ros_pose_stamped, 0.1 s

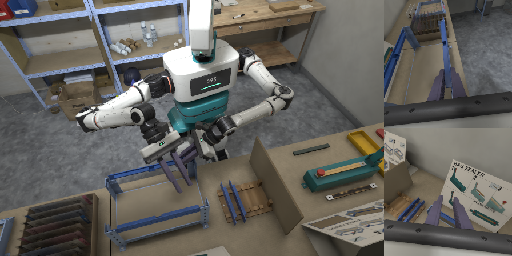R 552 -308 1179, 75 17 -64, 22 -97 0, 28. L 373 -265 1033, -13 -75 -65, -98 18 0, 16. Base. Camera 877 -399 1835, -61 25 -75, 41 91 -4
right_pose: {position: {x: 0.5523, y: -0.3078, z: 1.1786}, orientation: {x: -0.900, y: -0.102, z: -0.421, w: 0.047}}
right_gripper: {position: 0.0280}
left_pose: {position: {x: 0.3731, y: -0.2654, z: 1.0334}, orientation: {x: 0.582, y: -0.697, z: 0.270, w: 0.321}}
left_gripper: {position: 0.0160}
base: {forward: 0.0000, left: 0.0000, turn_left: 0.000}

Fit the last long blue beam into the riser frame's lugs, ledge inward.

right_pose: {position: {x: 0.5516, y: -0.3077, z: 1.1790}, orientation: {x: -0.900, y: -0.102, z: -0.421, w: 0.047}}
left_pose: {position: {x: 0.3695, y: -0.2696, z: 1.0308}, orientation: {x: 0.583, y: -0.702, z: 0.261, w: 0.316}}
left_gripper: {position: 0.0000}
base: {forward: -0.0002, left: 0.0000, turn_left: 0.000}
